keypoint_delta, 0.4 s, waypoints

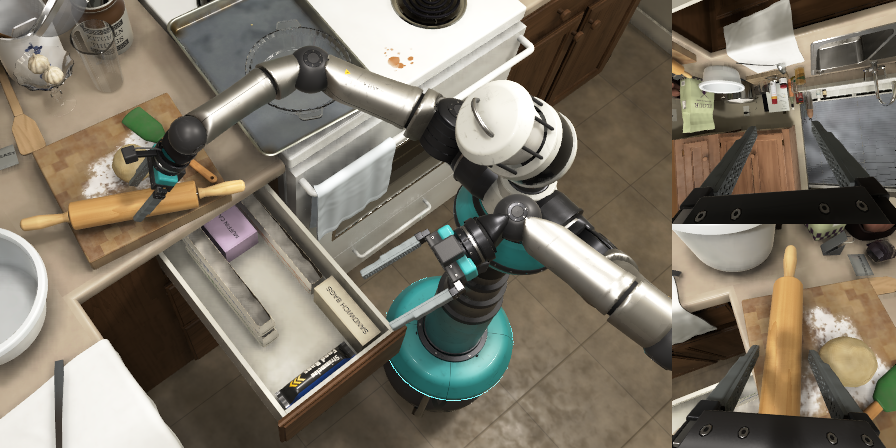R -349 1301 741, -55 83 -11, -22 -1 97, 72. L 109 1011 417, -84 33 -43, 45 -1 -89, 80. Camera 1585, 3 88 47, 100 -4 0

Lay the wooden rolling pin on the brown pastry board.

R533441506502500492499500507 L500500500
